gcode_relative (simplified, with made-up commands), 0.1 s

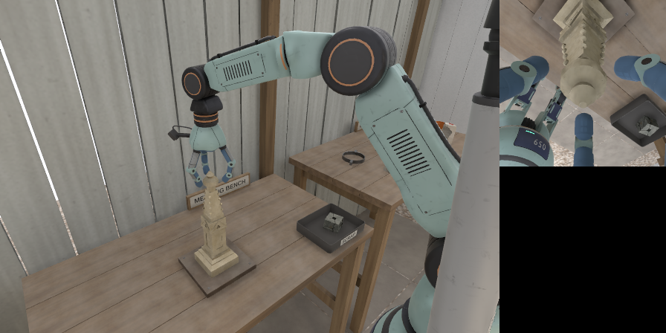R 525 172 327, 0 0 -100, 23 -97 0, 61, tips 0 -39 146, 33 18 146, -33 21 147. Base. Camera -88 518 720, 70 -55 -46, -62 -79 0

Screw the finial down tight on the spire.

G91 G1 X-1.2 Y-0.2 Z13.7 A0.5 B-1.8 C-0.1 S75.2
M100 (index) -2.3 -1.4 0.7
